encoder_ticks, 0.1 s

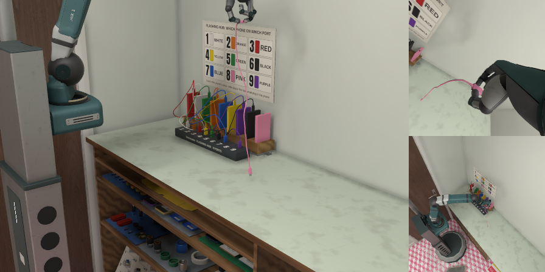R joints 33 10 85 44 -20, 547 -309 555, -3 -22 -97, 96 -29 3, 4, tips 17 33 106, 18 60 108, 7 45 63. Torso joints 741. Base. Camera -550 -1573 732, 56 76 -32, 80 -60 -1
2420,2161,3019,2549,1822,4,17,33,106,18,60,108,7,45,63,741,0,0,2048

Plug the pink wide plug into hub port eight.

2419,2161,3019,2549,1822,0,17,42,102,20,49,101,7,45,63,741,0,0,2048
